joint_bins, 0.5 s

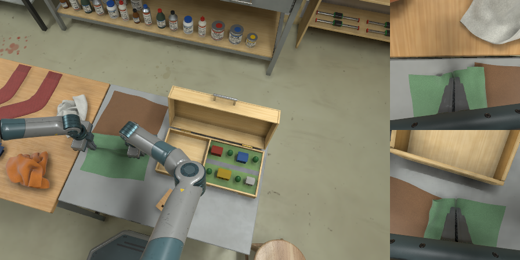R joints 67 9 -98 72 -109 72 -29, 618 10 14, 1 1 -100, -99 -12 -1, 2. L joints 69 39 -103 91 -108 65 -25, 588 250 13, 0 0 -100, 99 12 0, 2. Torso joints 840. Base. Camera 268 -339 1265, 39 10 -92, 25 -97 0

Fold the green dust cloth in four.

132 131 129 138 129 133 134 3 133 131 129 136 130 133 129 4 128 128 128 128
